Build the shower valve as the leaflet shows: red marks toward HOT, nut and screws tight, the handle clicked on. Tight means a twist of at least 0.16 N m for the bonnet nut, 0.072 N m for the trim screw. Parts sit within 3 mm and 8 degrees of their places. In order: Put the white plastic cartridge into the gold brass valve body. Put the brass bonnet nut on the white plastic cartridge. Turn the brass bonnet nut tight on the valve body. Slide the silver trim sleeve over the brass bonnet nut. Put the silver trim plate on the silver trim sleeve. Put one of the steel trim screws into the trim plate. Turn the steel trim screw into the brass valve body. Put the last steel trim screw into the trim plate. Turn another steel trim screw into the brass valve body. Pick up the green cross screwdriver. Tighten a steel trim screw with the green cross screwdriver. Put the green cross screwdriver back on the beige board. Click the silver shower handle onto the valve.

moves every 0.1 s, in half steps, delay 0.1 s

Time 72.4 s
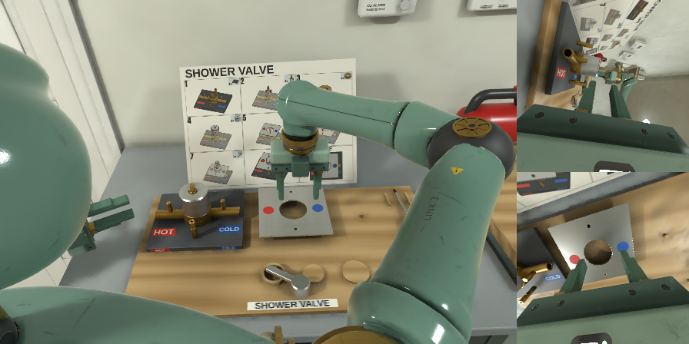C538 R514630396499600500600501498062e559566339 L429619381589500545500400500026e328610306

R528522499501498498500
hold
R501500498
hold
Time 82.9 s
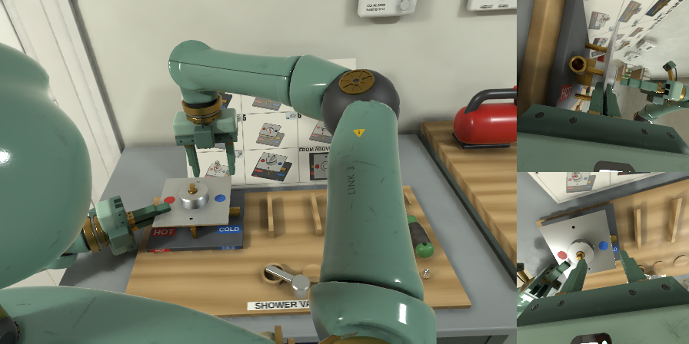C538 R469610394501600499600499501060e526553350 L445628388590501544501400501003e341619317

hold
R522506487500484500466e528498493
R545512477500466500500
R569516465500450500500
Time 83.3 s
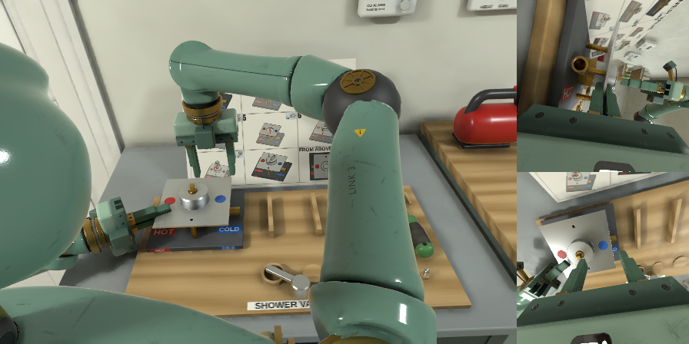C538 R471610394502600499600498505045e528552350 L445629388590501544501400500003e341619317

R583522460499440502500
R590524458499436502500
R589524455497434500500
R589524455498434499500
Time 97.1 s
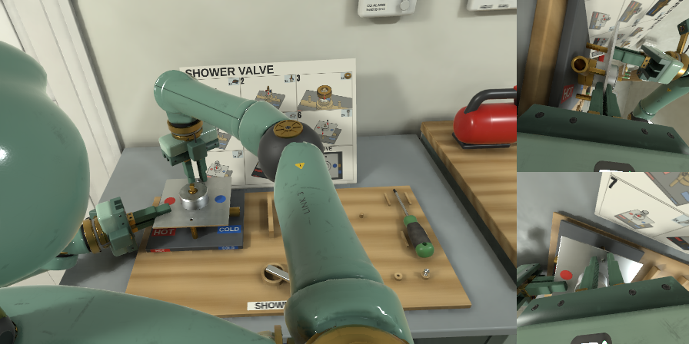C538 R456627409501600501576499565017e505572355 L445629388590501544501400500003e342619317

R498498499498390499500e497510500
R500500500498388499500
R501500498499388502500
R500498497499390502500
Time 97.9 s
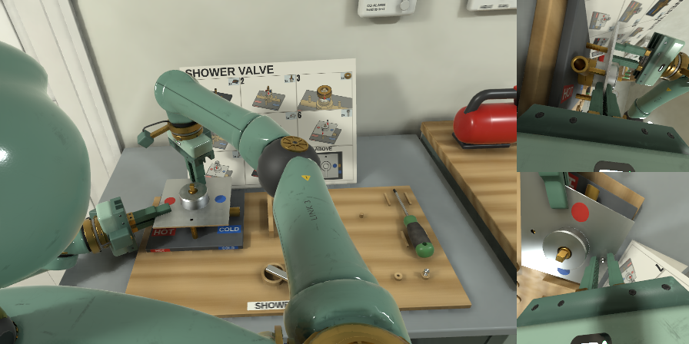C538 R457627409501600500431500572017e504579355 L445629388590501544501400500003e342619317

R500498497500388500500
R501498498500390500500
R500500500498388499500
R498500499498388499500
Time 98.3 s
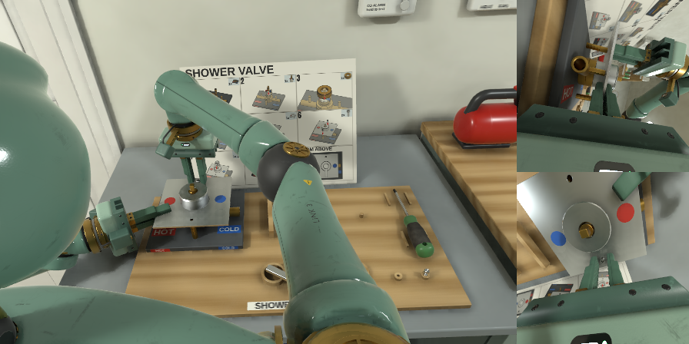C538 R457627409500600501400500500017e504581355 L445629388590501544501400500003e341619317

R500500500498390499500
R501498498500396500500
R501500498500432500500
hold
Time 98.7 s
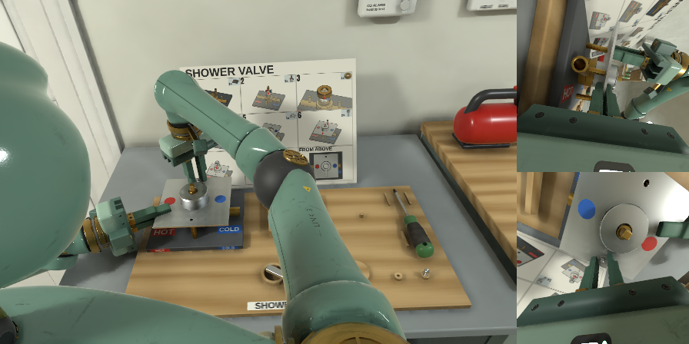C538 R456627409501600501430501428017e503584354 L445629388590501544501400500003e341619317

R498500499500496500500
R498498499
R501498498500500500483
R501498498
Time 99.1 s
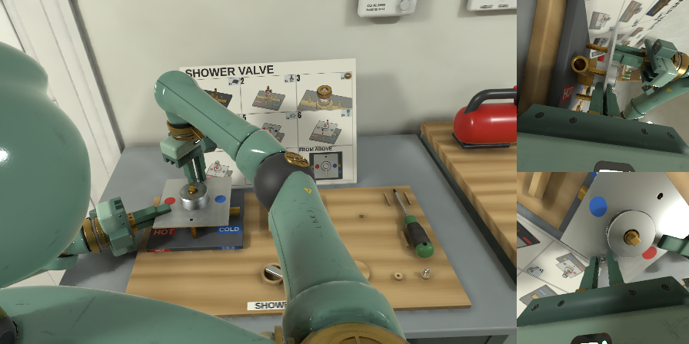C538 R456627409501600501439501421017e503585354 L445629388590501544501400500003e341619317

hold
hold
R501498498500524500500
R501498498500568500500
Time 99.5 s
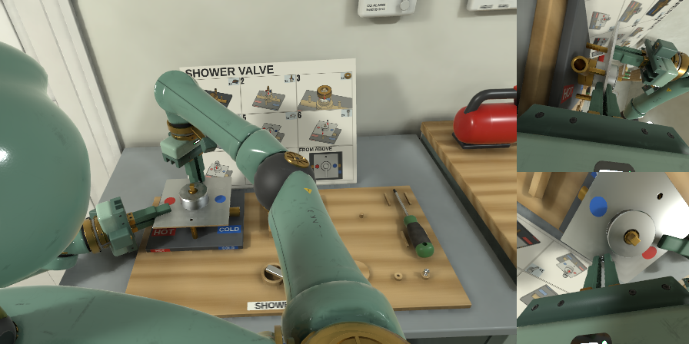C538 R456627409501600501439501421008e503585354 L445629388590501544501400500003e341619317

R501498498502600501500e506482502
R500498497502610501500
R500498497502610501500
R500498497502610501500
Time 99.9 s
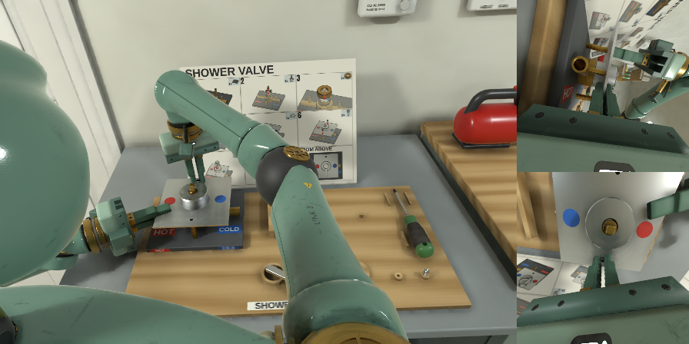C538 R456627409500600501404501472008e504582354 L445629388590501544501400500003e342619316

R500498497502610501500
R500498497502612501500
R500498497500610500500
R498498499500610500500
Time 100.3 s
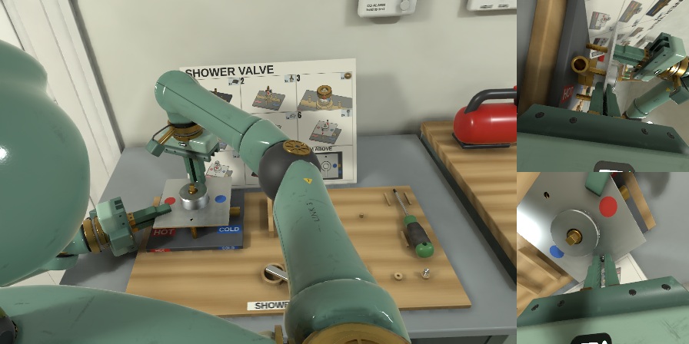C538 R457627409501600501413500549008e505580355 L445629388590501544501400500003e342619316

R498498499502612501500e503480502
R498498499502610501500
R498498499502612501500
R498498499503610500500
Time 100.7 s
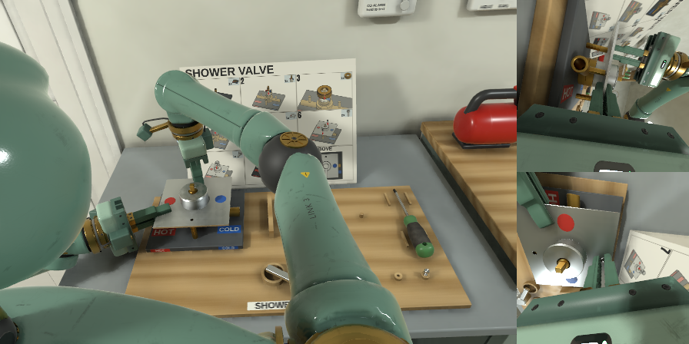C538 R457627409501600500476500597008e505576355 L445629387590501544501400500003e341619317

R498498499503610500500
R498498499502612501500
R497498500502612501500
R497498500504612501500e498478499
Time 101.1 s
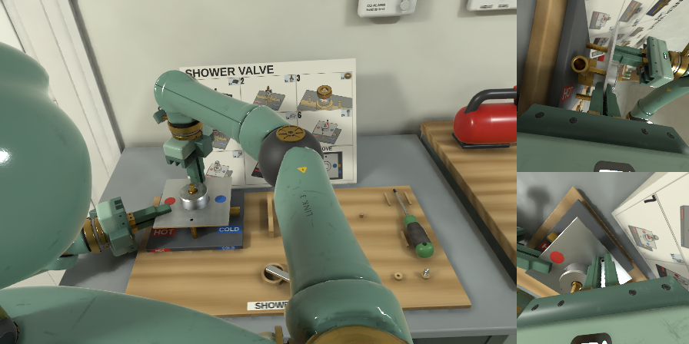C538 R457627409501600500544499590008e505574355 L445629387590501544501400500003e341619317

R497498500504610501500
R499498502502610501500
R500498500502612501500
R500498500503612500500
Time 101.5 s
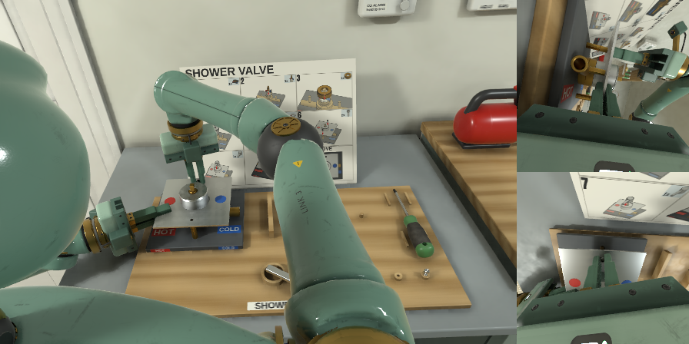C538 R457627408501600501595499530008e505570354 L445629387590501544501400501003e342619317

R500498500503612500500
R500498500503612500500e491478498
R500498500503612500500
R500498500503612500500
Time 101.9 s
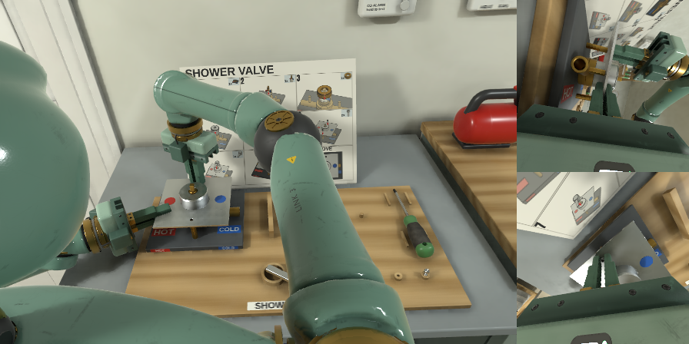C538 R456627408501600500582500443008e504567354 L445629388590501544501400500003e342619317

R500498500503586500500
R500498500502544501500
hold
hold
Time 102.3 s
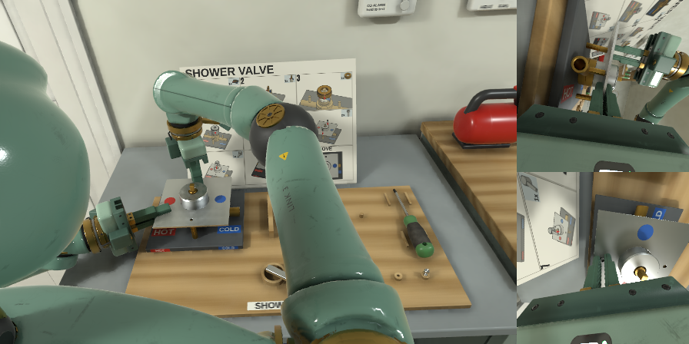C538 R456627409501600500537500407008e503564354 L445629388590501544501400500003e342619317

R501498498500500500514
R501498498500500500509
hold
hold
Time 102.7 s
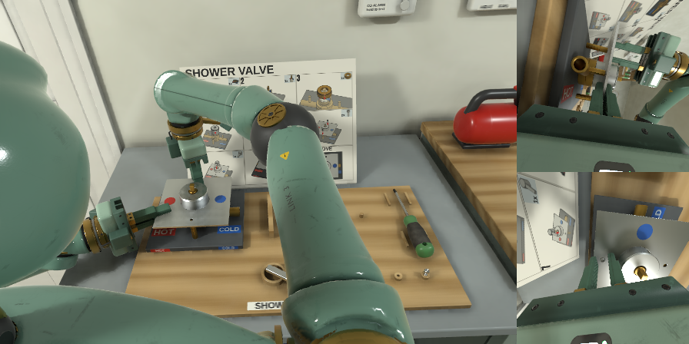C538 R456627409500600500535500406017e503564354 L445629388590501544501400500003e342619317

R500498500500492500500
R500498500500454500500
R501500498500414500500
R501500498500394500500e508512503
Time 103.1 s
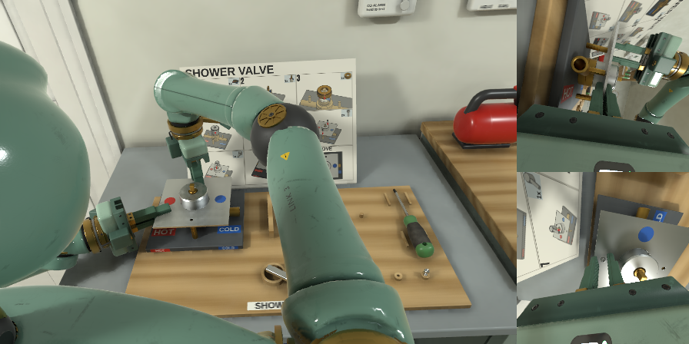C538 R456627409500600500547500412017e503565354 L445629388590501544501400500003e342619317

R501500498498388499500
R498498499498388499500
R500498500498390499500
R500500500498390499500
